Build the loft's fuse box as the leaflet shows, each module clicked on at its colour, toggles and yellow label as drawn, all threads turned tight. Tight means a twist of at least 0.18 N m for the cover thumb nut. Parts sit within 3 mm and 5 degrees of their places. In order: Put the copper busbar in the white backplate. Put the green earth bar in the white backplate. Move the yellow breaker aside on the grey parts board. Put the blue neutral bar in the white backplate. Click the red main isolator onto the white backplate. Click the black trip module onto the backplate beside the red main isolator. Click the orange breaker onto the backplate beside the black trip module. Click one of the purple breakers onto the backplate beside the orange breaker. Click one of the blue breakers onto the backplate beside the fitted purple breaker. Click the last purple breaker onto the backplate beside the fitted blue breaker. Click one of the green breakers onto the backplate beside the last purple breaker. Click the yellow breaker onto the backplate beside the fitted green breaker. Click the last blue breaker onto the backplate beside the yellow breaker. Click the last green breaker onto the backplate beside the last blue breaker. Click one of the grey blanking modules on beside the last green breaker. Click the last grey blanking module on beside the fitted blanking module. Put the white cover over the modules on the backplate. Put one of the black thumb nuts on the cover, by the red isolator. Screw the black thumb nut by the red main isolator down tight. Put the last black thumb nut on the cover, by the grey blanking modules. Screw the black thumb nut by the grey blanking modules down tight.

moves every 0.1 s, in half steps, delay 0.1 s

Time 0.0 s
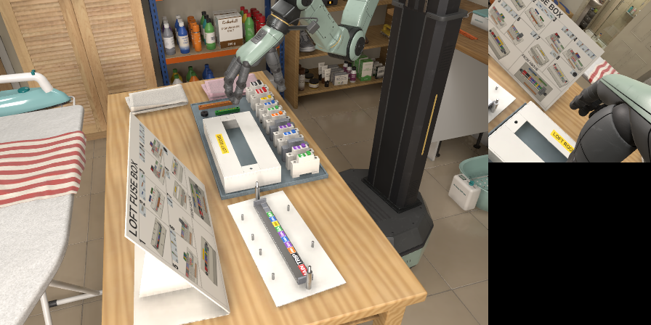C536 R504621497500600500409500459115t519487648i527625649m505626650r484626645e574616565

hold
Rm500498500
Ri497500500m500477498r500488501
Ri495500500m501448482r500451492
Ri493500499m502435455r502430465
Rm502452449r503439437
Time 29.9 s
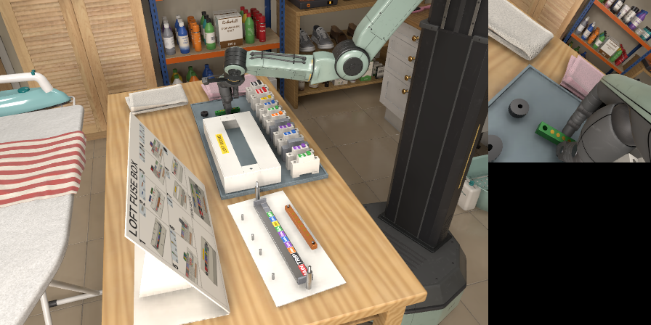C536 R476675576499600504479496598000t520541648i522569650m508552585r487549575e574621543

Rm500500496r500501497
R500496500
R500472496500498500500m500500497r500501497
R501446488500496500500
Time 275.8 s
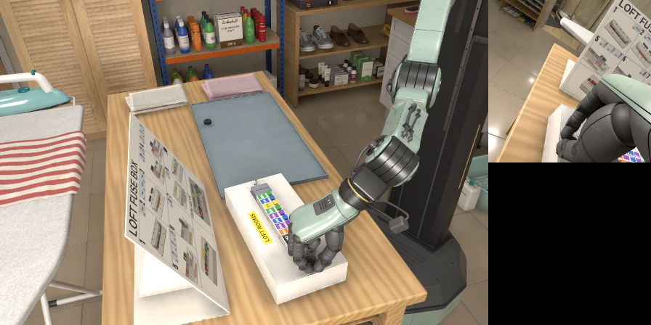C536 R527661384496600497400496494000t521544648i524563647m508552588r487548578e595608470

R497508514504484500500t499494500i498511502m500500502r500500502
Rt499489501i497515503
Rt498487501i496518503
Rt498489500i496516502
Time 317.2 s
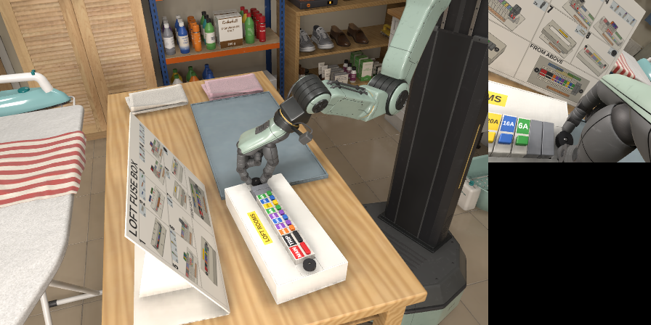C536 R500662456496600499400496508007t517538648i524574650m508554576r487552567e594635512

hold
hold
R500500500500490500500t515533487i503471488
R500500500500482500500t511523493i501479493
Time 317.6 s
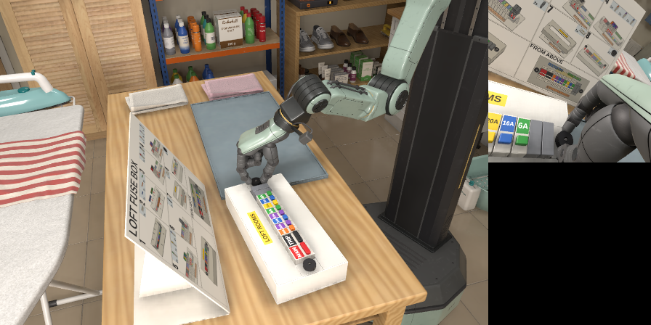C536 R501662456496600499400496507007t517538648i524575650m508554576r487552567e594635512

R500500500500486500500t503508498i501493498
Rt497500500i502500500
R500500498t497500500
Rt498499500i501500500
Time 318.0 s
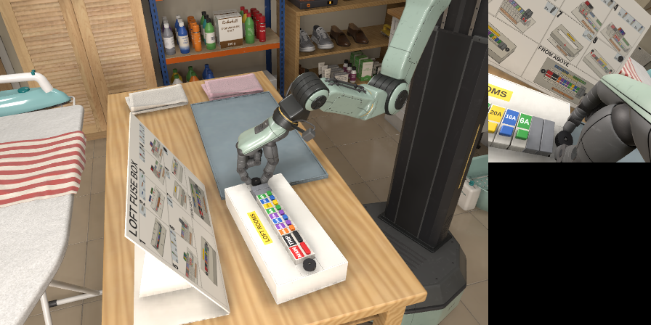C536 R501662456496600498400496498010t519536649i522577650m508554576r487552567e595636514

hold
Rt499498499i501502499
hold
hold
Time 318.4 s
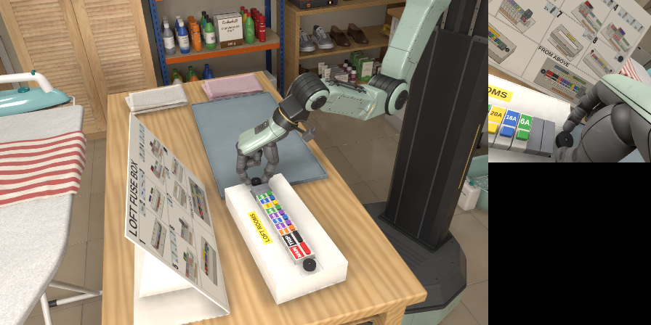C536 R501662456496600498400496499012t517534648i523578650m508554576r487552567e595636513

Rt500498500i499501500m500499503r500499502
R500500500500496500500t501498501i498500501m500499507r500497507
R500500500502476500500t502499501i498500501m500498509r500497508
R500500502502454500500i498500501m500499508r500498508
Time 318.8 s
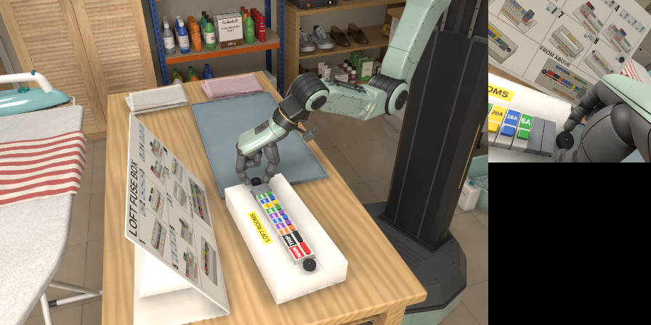C536 R501662456497600499400496495015t517532648i522579650m508552581r487550572e595636514

R500500502502442502500m500500503r500499506
R500500502500444502500i499500500m500500503r500500504
R500498500500466500500m500500503
Rm500500503
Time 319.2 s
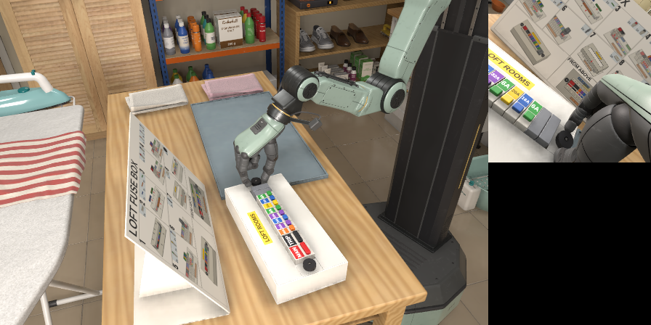C536 R501662456496600499410496457014t519532649i521580650m508552587r487548579e594637518

Rm500501502
Rt500502500i500498500
Rt500506500i500494500
hold
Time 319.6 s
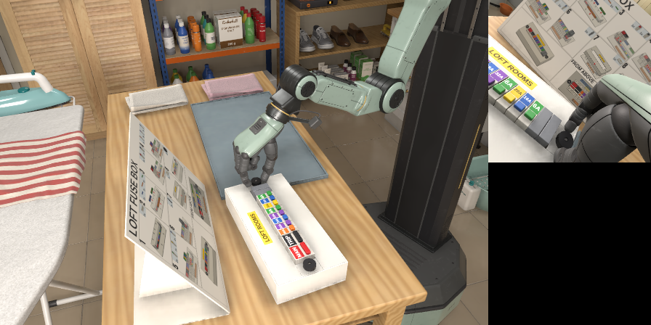C536 R501661456496600499410496456013t519533649i521579650m508552589r487549579e594637519

Rt500502500i500498500
Rt501512497i502487496m500500499r500500499
Rt503523492i504476491m500500496r500500496
R500502500500504500500t504529489i506470488
R500500500498528500500t504533487i506467486m500500496r500500496
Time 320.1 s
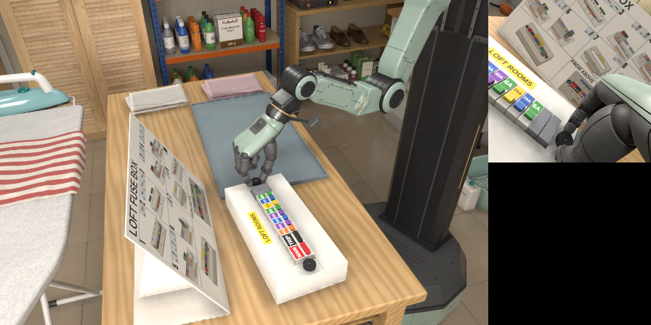C536 R500662456496600499410496456008t519537649i521575650m508553587r487549577e594637519

R502500500498554500500t505534486i504467485m500500496r500500497
R502500498498568498500t505535486i498466484m500500496r500500497
R498500502498570498500t510534486m500500496r500501497
R498498506500546500500t514535486i505466485m500500496r500501497
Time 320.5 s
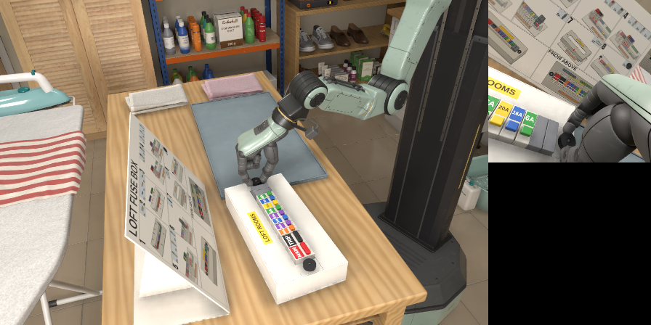C536 R501662455497600498400497495006t512538648i523574650m508553582r487549573e595636515

R498498510502518500500t515533487i504468486m500500496r500501497
Rt515532488i503471487m500500497r500501497
Rt515531488i503472488m500501497
Rt514530489i503473489r500501498
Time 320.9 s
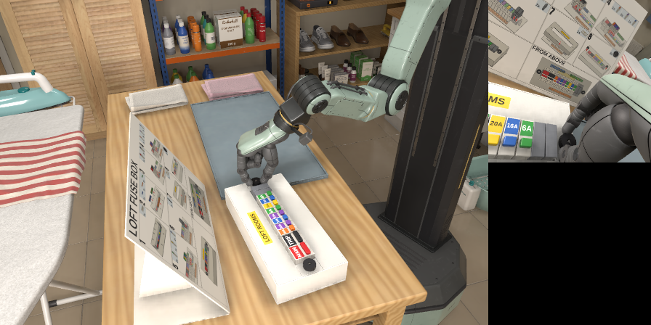C536 R500662455497600498400497508006t515538648i523573650m508553578r487550569e594635511

Rt512529489i505474490r500501499
Rt509524492i503480492
R500500506500492502500t501509498i496492497
R498500506502482502500t497499500i497500500r500499501
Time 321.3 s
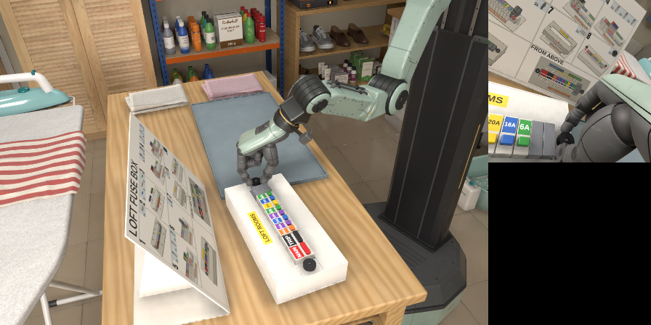C536 R501662455496600498400497507007t519538648i524574650m508554576r487551568e594635512

R500500508502486500500t498499500i499500500
Rt498499500i499500500
Ri499500499
R500500504t498498499i498501499
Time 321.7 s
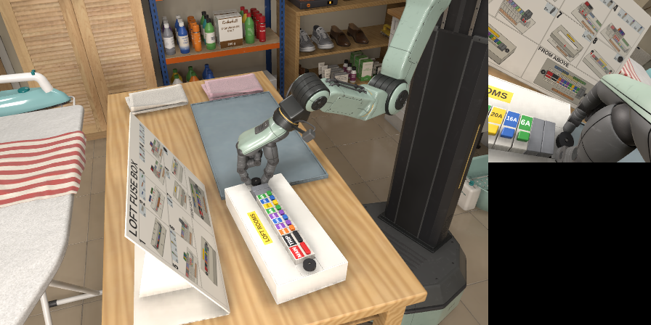C536 R500661456496600498400496499012t517535649i522577651m508554576r487550569e595636513

R500500502t499496499i498503499
Rt499496499
Rt500498500m500500501
R500500500500496500500t502500500m500499506r500499505
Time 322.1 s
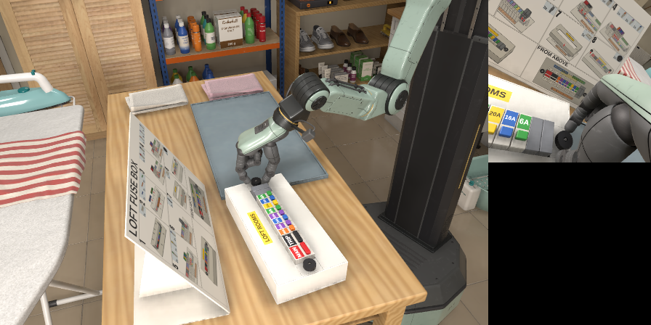C536 R500662456496600499400496499017t516531648i520579650m508554576r487550569e595636513

R500500500500476500500i500500501m500498509r500499506
R500500500502454500500t503501500m500499509r500498508
R500500500502444500500r500499506
R500500502502444502500t501501501m499501504r500500505
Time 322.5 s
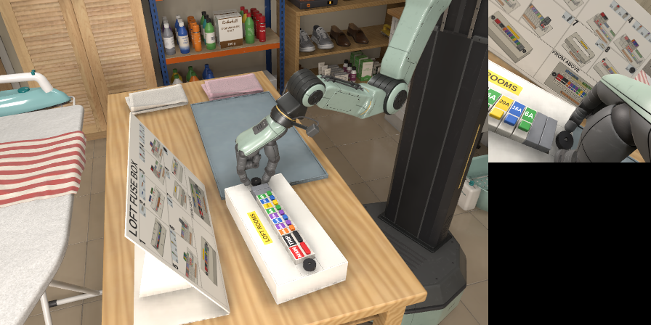C536 R500662456497600499403497476016t518531648i520580651m508552585r487548576e595637516

R500500502500464502500i500500499
R500498500m500500503
Rm500500502
Rt501502500i500499500
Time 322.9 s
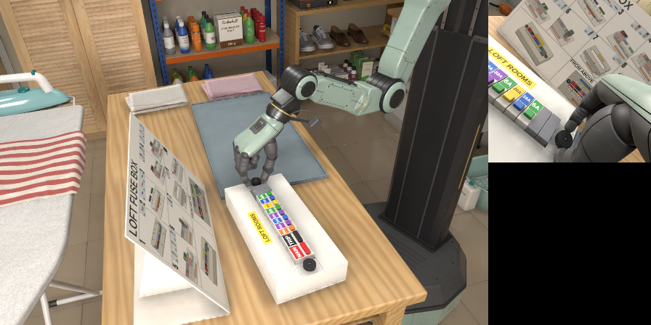C536 R500662456496600499410496456015t519532649i521580650m508552589r487549580e594637519

Rt500506500i500497501
hold
R500500500500498500500t500505500i500495500
Rt501505498i501495498
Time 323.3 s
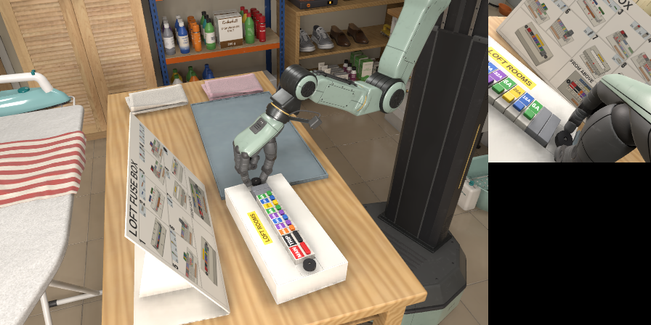C536 R500661456496600499410496456010t519536649i521578651m508552589r487549580e594637519

Rt501514495i502485495m500500497r500500497
R500500500500504500500t502523492i504478492m500500496
R500500500498526500500t504533487i506469487r500500496
R500500500498554498500t504535486i506467486m500500496r500500497
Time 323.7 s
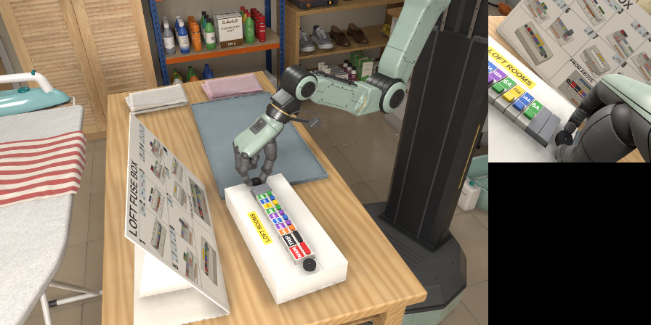C536 R500662456496600498409496459008t519537648i521576650m508552586r487549577e594637519

R500498500498568498500m500500496r500500497
R500498500500570500500t508535486m500500496r500500497
R500498502500548500500t511535486m500500496r500500497
Rt514535486m500500496r500501497
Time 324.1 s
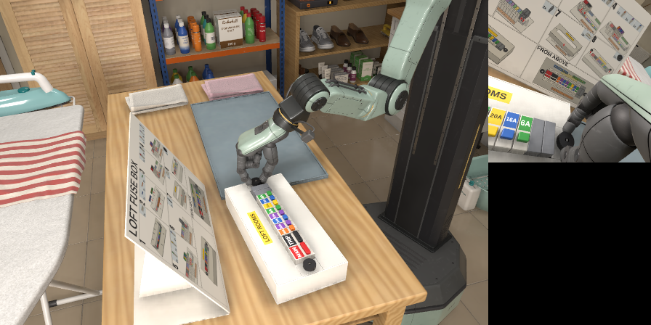C536 R500662456496600498400496505006t511539647i523574650m508553582r487549573e594636513

Rt516533487i504470487r500501497
Rt514526491i503477491m500500497r500501497
Rt514530489i504474490m500501497r500501497
Rt514533487i505471488
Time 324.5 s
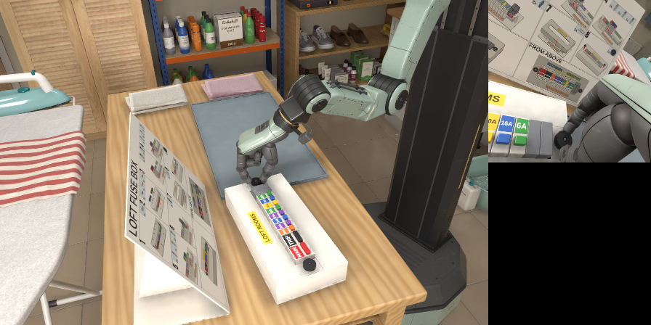C536 R500662457496600499400496509006t514538648i523574650m508553578r487550569e594635512

Rt513535485i503469486r500501498
Rt513535485r500501499
Ri506470487
hold
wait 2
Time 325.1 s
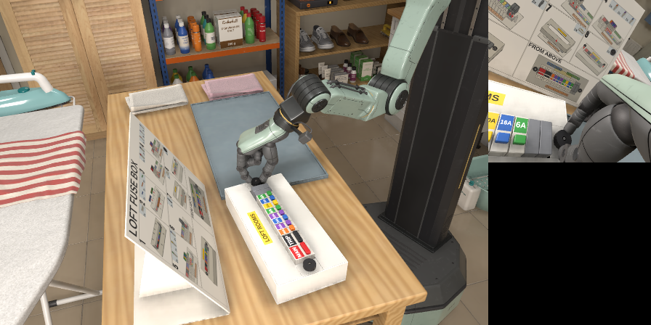C536 R500662457496600499400496508006t515539648i521574649m508554576r487552567e594635512

Rt515535485
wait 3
R500498494500490500500t513530489i505474490
R500498494500480500500t506513497i502489497
Rt499500500i499500500
R502500492498494500500t499500500i499500500
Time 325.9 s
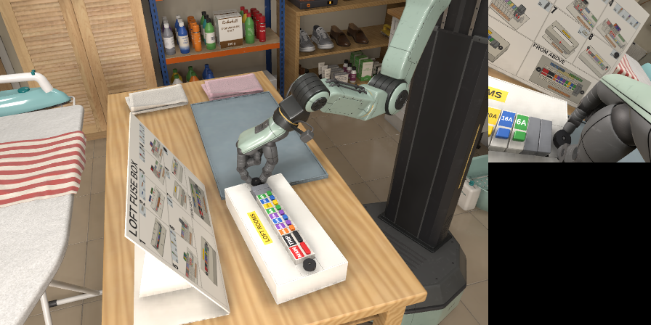C536 R500662457496600499400496503006t517538648i522574650m508554576r487552567e594636513

Rt499500499i499500499
R500500496500500500500t501500499i500500499
Rt502498499i500501499
Rt502497500i500502500
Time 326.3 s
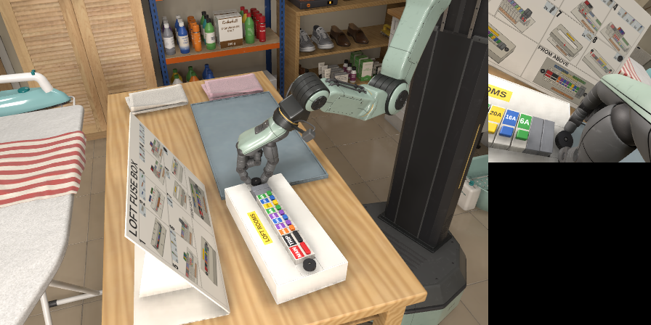C536 R500662456496600499400496499010t514536648i521577650m508554576r487552567e595636513

Ri500502500
R500500500500496500500
R500500500500474500500t501499500m500499503r500499502
R500500502502452500500t502499501m500499507r500499506
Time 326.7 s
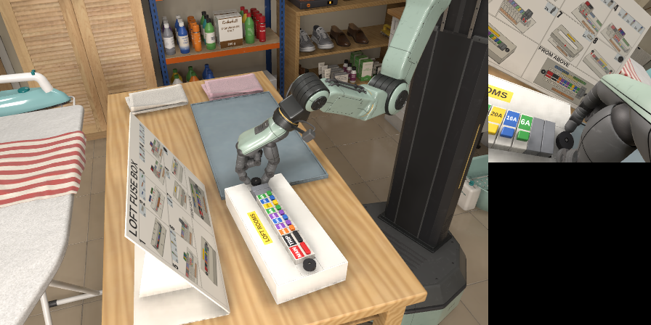C536 R500662456496600499400496498014t516533648i521579649m508554576r487552567e594636513

R500500502502442500500i500500501m500498509r500499506
R500500502502446502500t502500501m500500506r500499507
R500500502500466502500r500499506
Rm500500503r500499505
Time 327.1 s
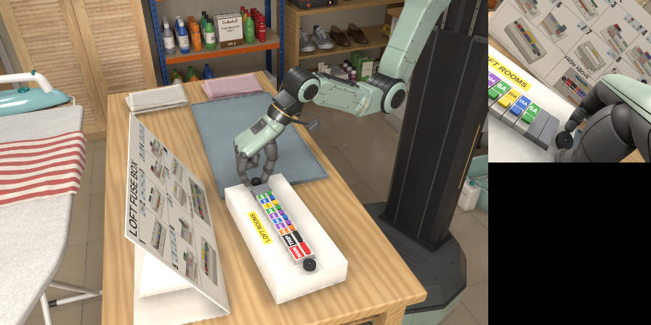C536 R500662456496600499408496460014t518532649i521580650m508552584r487550574e594637518

Rt501500500m500500503r500499504
Rt501502500i500497500m500500505
Rt501506500i500494500m500501503
hold
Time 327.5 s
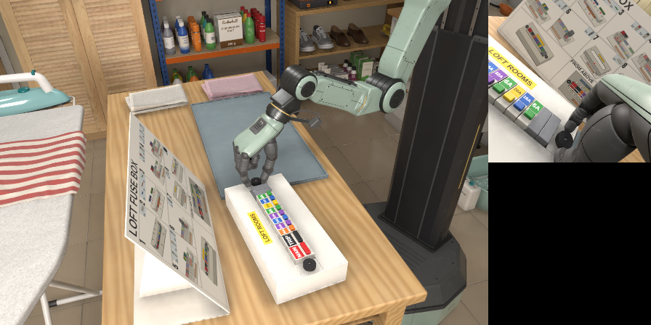C536 R500662456496600499411496456014t519533649i521579650m508552588r487549579e594637519

Rt500501500i500498500
Rt501511497i502488496m500500498r500500498
Rt502521493i504478492m500500496r500500496
R500500500500504500500t503526490i505473489
R502500500498528498500t504532487i506468486m500500496r500500496
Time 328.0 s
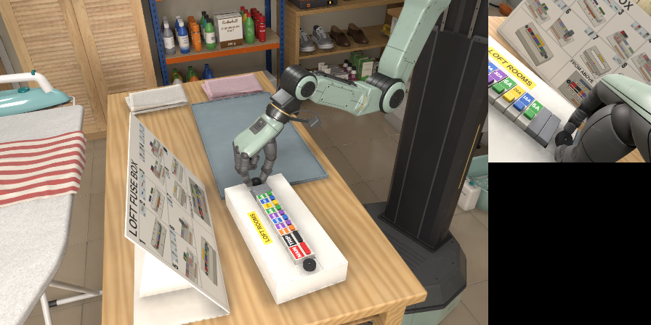C536 R500662456496600499410496456008t520537649i521575650m508553588r487549578e594637519

R502500498498554498500t504534486i506466485m500500496r500500497
R500498498498568500500m500500496r500500497
R500498500500570500500m500500496r500501497
R500498504500546500500t512534486m500500496r500501497
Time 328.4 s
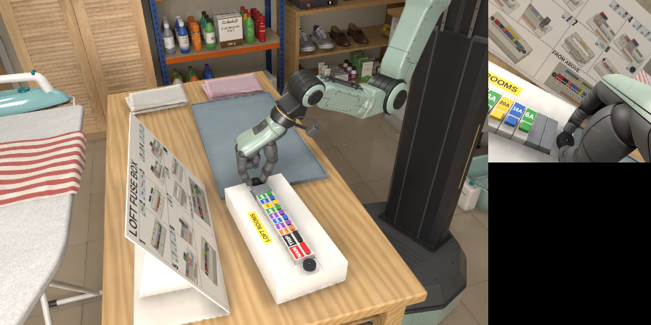C536 R500662456497600498402496482007t515538648i521574650m508553583r487549574e595636515

hold
Rt516532487i506469486m500500497r500501497
R502498498
Rt514531488i506470487m500501497r500501498
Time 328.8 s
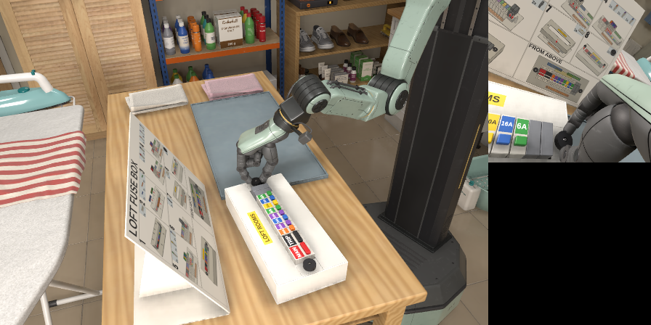C536 R500662456496600498400496509006t513538647i521574650m508553579r487550570e594635512

Rr500501498
hold
hold
hold
hold
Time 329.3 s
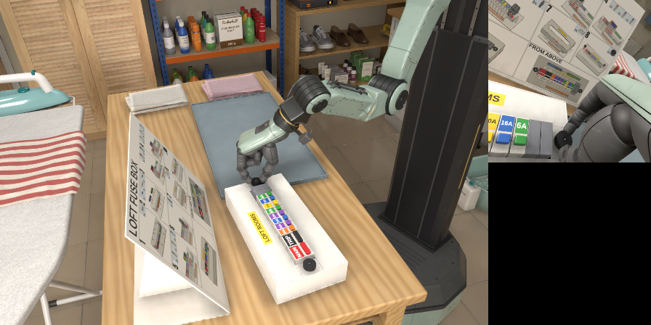C536 R500662456496600499400496508007t514538648i521574650m508554576r487551567e594635512

Rt515531488i506471488
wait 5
R502498494500490500500t513525491i504477491
R502498494500480500500t505510498i501491498
R502498494500486500500t499500500i499500500
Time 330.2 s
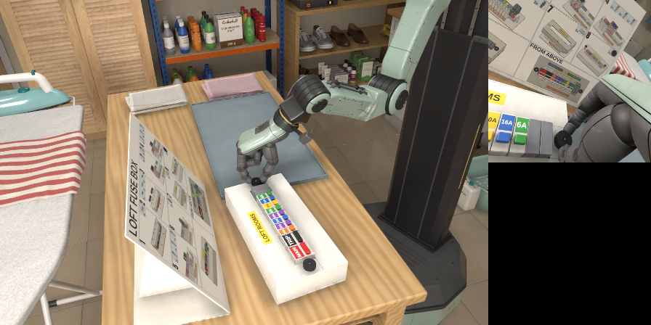C536 R500662457496600499400496505007t515538648i521574650m508554576r487551567e594635513

Rt499499500i500500499
Ri500500499
Rt501499500
Rt501498500i500501500
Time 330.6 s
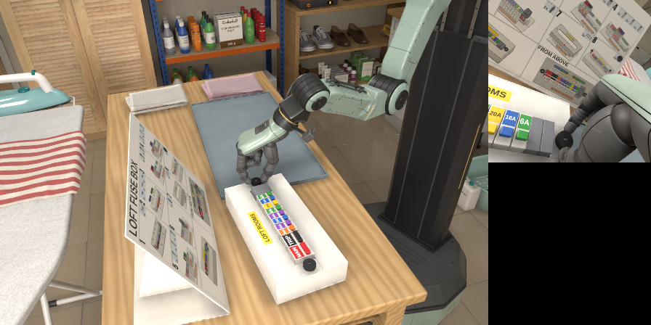C536 R500662456496600499400496499010t514536648i521577650m508554576r487551567e595636513

Rt502496500i500502500
hold
R500500500500496500500t500498500
R500500500500474500500t501500500m500499504r500499504
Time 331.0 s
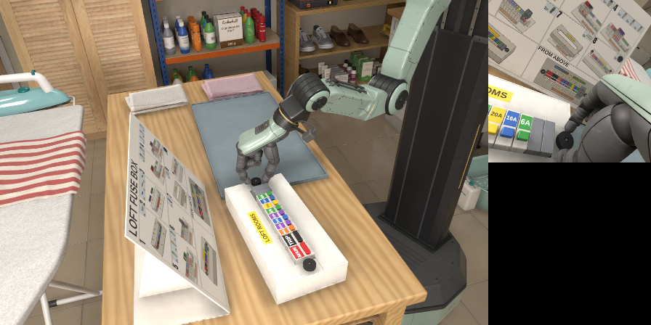C536 R501662456496600499400496499015t515533648i521579650m508554576r487551567e595636513

R500500502502452500500t503500500m500499507r500497507
R500500502502442500500m500500507r500498509
R500500502502446500500m500500504r500499507
R500500502500466502500t502500500m500500503r500500505
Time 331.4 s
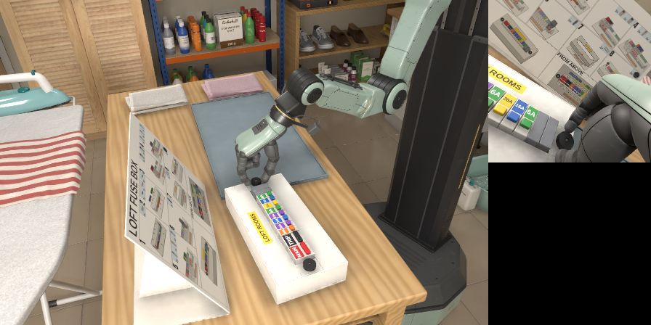C536 R501662456497600499405497470015t518532648i521579650m508553582r487549574e594637517

Rr500500503
R500500500m499500503
Ri500499500m499500506r500500501
Rt500503500i500496500
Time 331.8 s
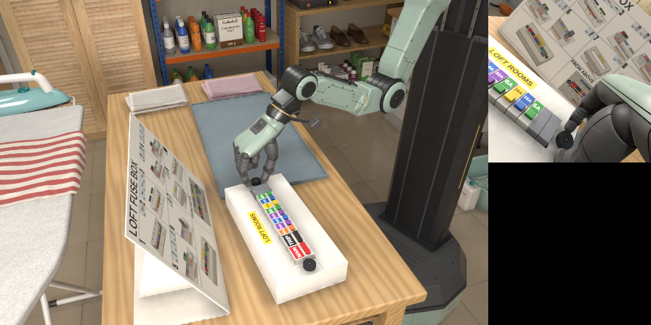C536 R501662456496600499411496456015t519532648i521579650m508553585r487549579e594637519

hold
Ri500496500m500500501
Rt500503501i500501500
Rt500500501i500501500
Rt501511497i502487496m500500498r500500499
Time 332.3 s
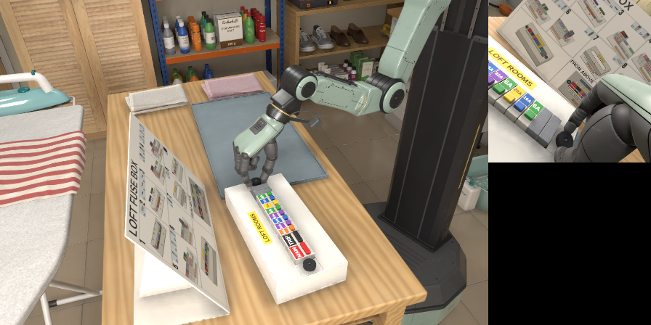C536 R500662456496600499410496456011t519534648i521577650m508552590r487549579e594637519

Rt502524492i504474491m500499496r500500496
R500500500500504500500t504534486i507465485
R500498500498528498500m500500496r500500496
R500498500498554498500i507466485m500500496r500500497
R500500500498568500500m500500496r500500497
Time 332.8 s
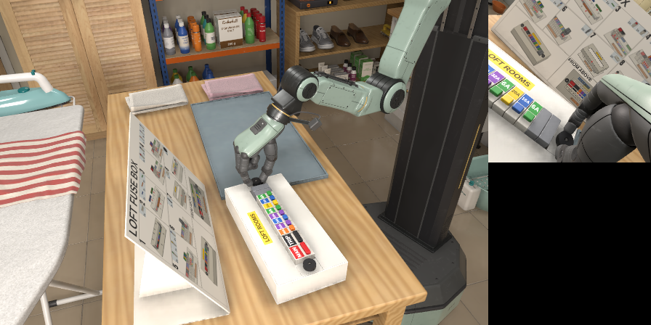C536 R500662456497600498407496464007t518537648i521575649m508552586r487549575e594637518

R500500502498568500500m500500496r500501497
R502498504500546500500t512534487i506467486m500500496r500501497
hold
R502498508t518533487i506468486m500500496r500501497
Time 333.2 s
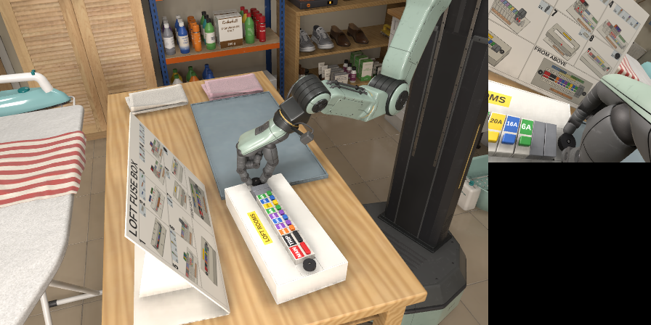C536 R500662455496600498400496507006t510538647i522573649m508552581r487550571e594635512

R502498506
Ri504469486m500501497r500501498
Rt518532488i505470487m500502498r500501498
hold
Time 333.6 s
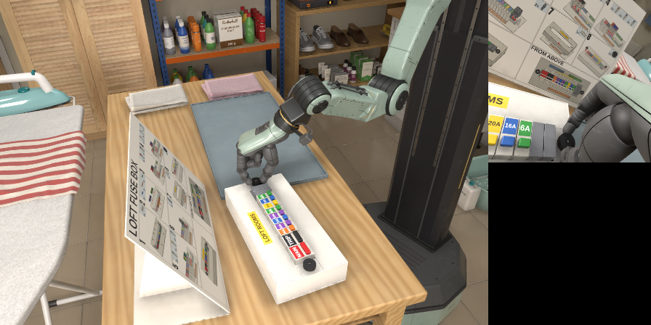C536 R500662455496600498400496508007t511537647i522573650m508552577r487551569e594635512

Rt518532488i505471488
hold
Rt517532488i505472488
Rt517531488
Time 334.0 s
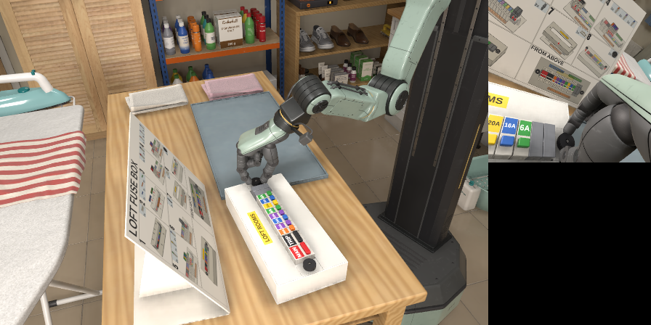C536 R500662455496600498400496508008t513537648i521573650m508554575r487551567e594635512

hold
Rt514531488i497469486
Rt513533486i496467483
Rt514534486i498466483
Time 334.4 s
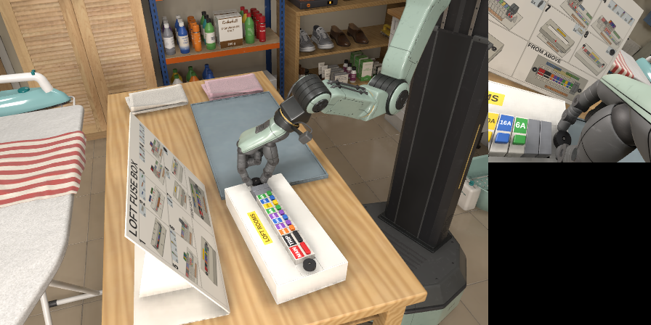C536 R500662457496600499400496509007t518537648i530573650m508554575r487551567e594635512

Rt515534486i502468485
Rt510533487i505470487
R502500506t508526491i504476491
R502500504500492500500t503510497i501490497
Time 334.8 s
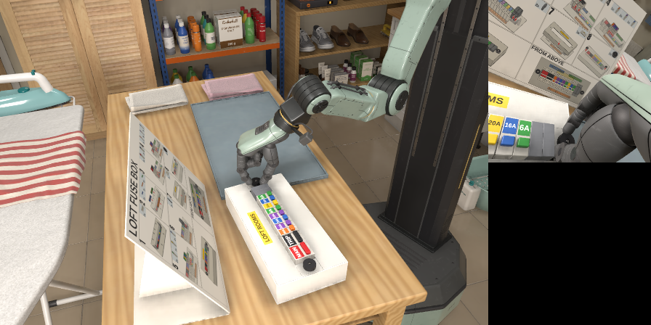C536 R500662455496600498400496508008t522537648i522573650m508554575r487551567e594635512

R502500508502484500500t499500500i501500500
R500500506502486500500t499499500i499500500
R500500504i499500500
Rt499499499i499500499
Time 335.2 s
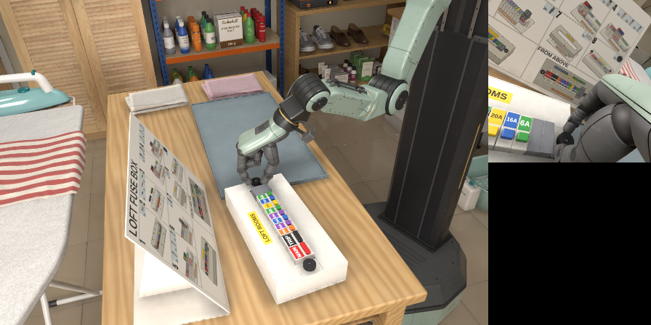C536 R500661455496600499400496499010t523535648i522576650m508554575r487551567e595636513

Rt499498499i500501499
Rt499497500i500502499
R500500502500498500500t499496500i500502499
R500490500500488500500t499497501i499505500m500499506r500498505
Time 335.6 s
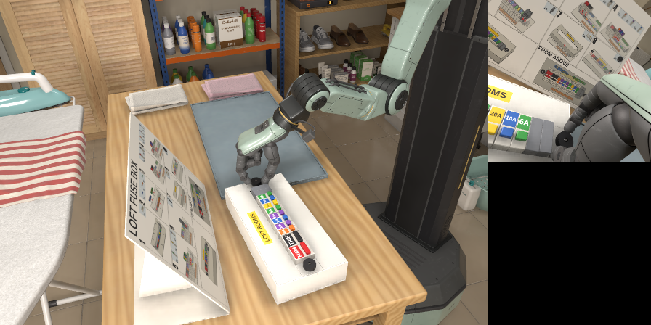C536 R500662456496600499400496499014t522533648i521578650m508554575r487551567e595636513

R500480500500476500500t498497500m500499507r500497507
R500472500500470500500t498499501m500500507r500498509
R500472500502470500500t498498500i499502500m500500503r500499507
R500478500502470500500t499499500m500500503r500500505
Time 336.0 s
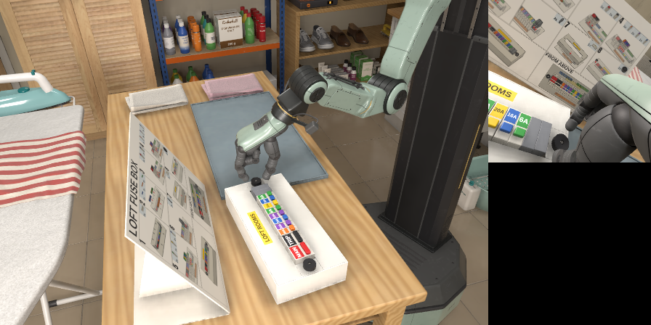C536 R500659456496600499401496487019t521530648i520582650m508553581r487549572e594636515

R500488500500470500500r500500503
R500494500500482500500m500500503r500500502
R500498502500494500500m500500503
hold
